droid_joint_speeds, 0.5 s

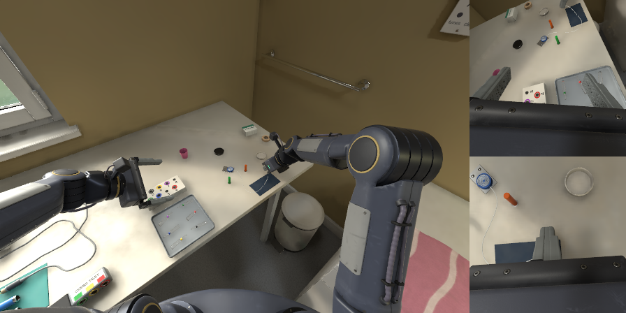R joints -16 42 -16 90 21 27 125, 607 -107 790, 40 33 -85, 64 -77 0, 0. L joints 19 -8 -5 125 50 46 45, 405 234 940, 60 -57 -56, -80 -44 -40, 110. Torso joints 368. Camera 54 4 1386, 72 3 -70, 4 -100 0

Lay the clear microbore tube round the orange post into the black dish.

[-0.01, 0.10, 0.04, -0.18, -0.03, 0.07, -0.07, 1.00, 0.00, 0.00, 0.00, 0.00, 0.00, 0.00, 0.00, 0.00, 0.000]
